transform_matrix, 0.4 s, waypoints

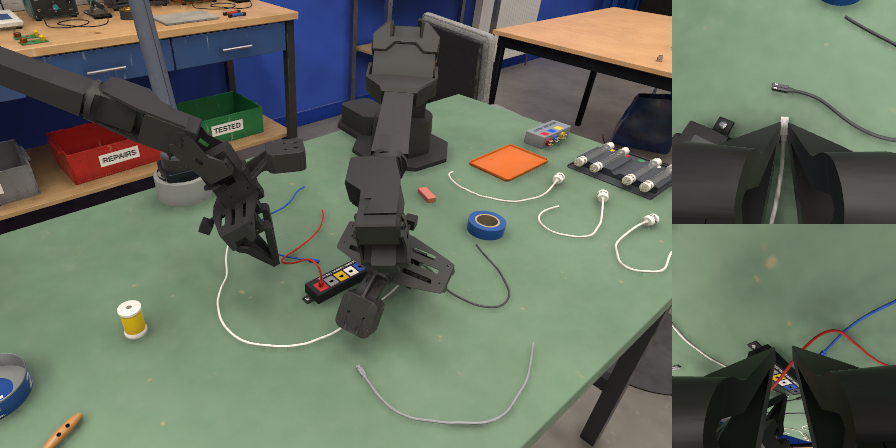R 323 26 854, 22 40 -89, -92 39 -5, 13. L 412 192 812, -31 53 -79, 90 43 -7, 5. Camera 816 -196 1268, -69 46 -56, 54 84 1
right matrix: -0.324 -0.920 0.221 0.323 -0.828 0.389 0.405 0.026 -0.458 -0.052 -0.887 0.854; gripper: 0.013
left matrix: -0.300 0.901 -0.313 0.412 0.730 0.428 0.533 0.192 0.615 -0.069 -0.786 0.812; gripper: 0.005

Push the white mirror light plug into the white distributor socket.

right matrix: -0.323 -0.921 0.219 0.320 -0.828 0.387 0.405 0.021 -0.458 -0.051 -0.888 0.857; gripper: 0.037
left matrix: -0.290 0.905 -0.310 0.413 0.742 0.418 0.525 0.190 0.605 -0.078 -0.793 0.814; gripper: 0.000
